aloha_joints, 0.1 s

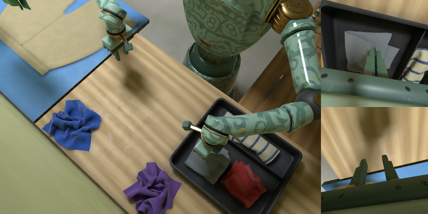R joints 101 47 -86 112 125 -111 14, 489 -197 102, 0 2 -100, 100 -4 0, 34. L joints 97 47 -86 88 120 -109 -15, 573 285 68, -1 0 -100, -100 1 1, 2. Torso joints 214. Base. Camera 856 304 933, -32 -26 -91, -65 76 1
[1.691, 0.824, -1.498, 1.541, 2.100, -1.896, -0.256, 0.02, 1.762, 0.818, -1.509, 1.958, 2.178, -1.936, 0.237, 0.31, 0.214, 0.000, 0.000, 0.000]

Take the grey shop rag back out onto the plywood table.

[1.770, 0.836, -1.497, 1.553, 2.186, -1.974, -0.216, 0.01, 1.762, 0.819, -1.509, 1.958, 2.177, -1.936, 0.237, 0.31, 0.214, 0.000, 0.000, 0.000]
